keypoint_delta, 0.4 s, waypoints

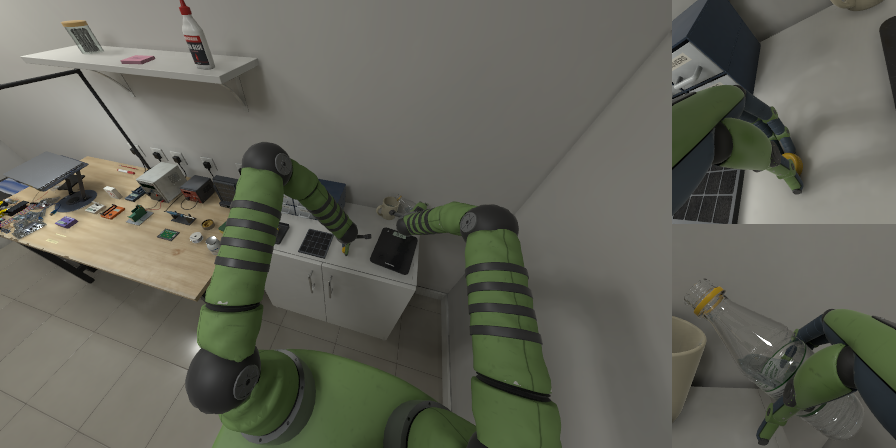R 380 772 741, 25 85 46, 62 -51 60, 55, tips 15 -3 146, 22 65 143, 7 68 144. L 44 825 587, 0 100 -7, 6 -7 -100, 27, tips 15 -22 147, 23 -63 144, 6 -65 144. Camera 842, 0 74 67, 100 0 0

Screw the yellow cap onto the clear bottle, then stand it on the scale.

R503498498493489520479506499t500508502i499493498m500497499 L500501500499500514501498485t501488500i499507498m500504499
